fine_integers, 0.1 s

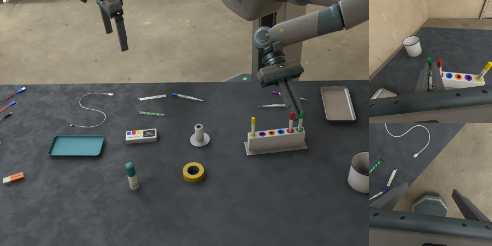R 684 91 163, 0 0 -100, 0 -100 0, 128. L 385 725 109, 15 85 -50, 99 -17 1, 8. Camera 1103 1466 1046, -31 -66 -68, -86 49 -9
68429,9087,16345,31396,-9,-30,12800,38460,72526,10945,-17370,-14727,-10177,784

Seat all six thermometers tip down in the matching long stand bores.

68437,9084,16335,31406,-10,-15,12800,38447,72545,10596,-17380,-14732,-10173,1784
